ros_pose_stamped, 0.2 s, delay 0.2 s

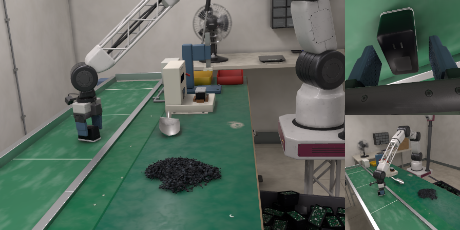R 867 362 37, 0 0 -100, -34 -94 0, 70. Camera 343 1723 479, 16 -95 -28, -99 -15 -6
pose: {position: {x: 0.8674, y: 0.3620, z: 0.0367}, orientation: {x: 0.985, y: -0.172, z: 0.000, w: 0.002}}
gripper: {position: 0.0698}

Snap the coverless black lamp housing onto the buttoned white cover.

pose: {position: {x: 0.8490, y: 0.3625, z: 0.0996}, orientation: {x: 0.985, y: -0.172, z: 0.000, w: 0.002}}
